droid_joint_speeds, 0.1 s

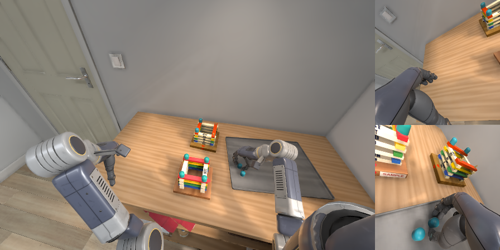R joints 67 25 -37 93 42 -86 -43, 460 -380 22, 0 0 -100, 93 36 0, 28, tips 15 25 124, 24 69 126, 7 69 125, -10 40 66, -21 40 59. L joints -39 45 36 120 -25 -116 -23, 456 143 203, 0 0 -100, -99 12 0, 96, tips 15 12 123, 21 -106 124, 4 -106 125, -13 -107 122, -28 -104 102. Torso joints 534. Base. Camera 116 -22 626, 75 -19 -64, -24 -97 0

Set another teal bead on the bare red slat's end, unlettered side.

[0.00, 0.00, 0.00, 0.00, 0.00, 0.00, 0.00, 0.79, 0.000, 0.000, 0.000, 0.000, 0.000, 0.000, 0.000, 0.000, 0.000, 0.000, 0.000, 0.000, 0.000, 0.000, 0.000, 0.00, 0.00, 0.00, 0.00, 0.00, 0.00, 0.00, 0.00, 0.000, 0.000, 0.000, 0.000, 0.000, 0.000, 0.000, 0.000, 0.000, 0.000, 0.000, 0.000, 0.000, 0.000, 0.000, 0.000, 0.000, 0.000, 0.00]
